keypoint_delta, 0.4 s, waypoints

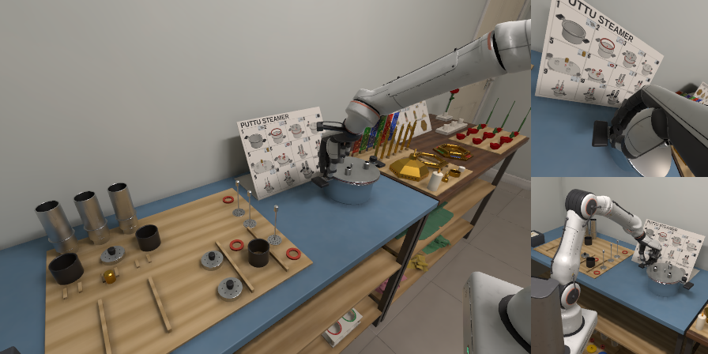R 230 438 802, -1 100 -1, -9 1 100, 18, tips 21 47 176, 34 85 178, 9 86 177, -15 61 80, -31 59 72. Base. Camera 571, 1 50 86, 100 -2 0

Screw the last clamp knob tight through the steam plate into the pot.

R497500500488500520519499483t503509498i498495498m500494498r500500500l501500500
